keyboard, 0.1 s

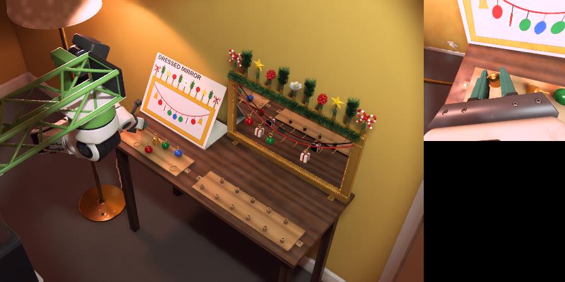R -321 1479 1684, 22 71 67, 95 0 -31, 26. Base. Camera 1545, 0 69 73, 100 0 0

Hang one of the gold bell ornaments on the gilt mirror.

> d13 r19 s6 e1 x8
